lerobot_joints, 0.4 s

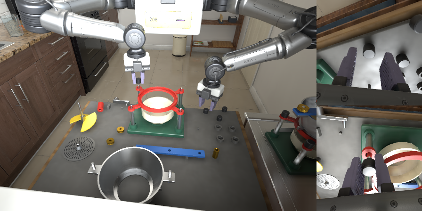R joints 89 33 -106 133 -102 79 -93, 339 -96 165, 0 0 -100, -25 97 0, 21. L joints 83 46 -123 131 60 -65 62, 327 197 53, 0 0 -100, 50 87 0, 40. Torso joints 417. Base. Camera 1001 64 549, -79 -9 -61, -12 99 0
{"right_j1.pos": 88.9, "right_j2.pos": 33.0, "right_j3.pos": -106.1, "right_j4.pos": 132.7, "right_j5.pos": -102.3, "right_j6.pos": 78.6, "right_j7.pos": -93.5, "right_grip.pos": 22, "left_j1.pos": 83.4, "left_j2.pos": 46.4, "left_j3.pos": -123.4, "left_j4.pos": 130.7, "left_j5.pos": 59.6, "left_j6.pos": -65.4, "left_j7.pos": 62.3, "left_grip.pos": 43, "t1.pos": 417.1, "forward.pos": 0.0, "left.pos": 0.0, "turn_left.pos": 0.0}

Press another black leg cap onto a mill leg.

{"right_j1.pos": 88.0, "right_j2.pos": 32.9, "right_j3.pos": -106.5, "right_j4.pos": 132.1, "right_j5.pos": -102.8, "right_j6.pos": 78.2, "right_j7.pos": -94.4, "right_grip.pos": 0, "left_j1.pos": 81.8, "left_j2.pos": 45.9, "left_j3.pos": -123.6, "left_j4.pos": 129.3, "left_j5.pos": 58.3, "left_j6.pos": -64.7, "left_j7.pos": 62.3, "left_grip.pos": 43, "t1.pos": 417.0, "forward.pos": -0.1, "left.pos": 0.0, "turn_left.pos": 0.0}
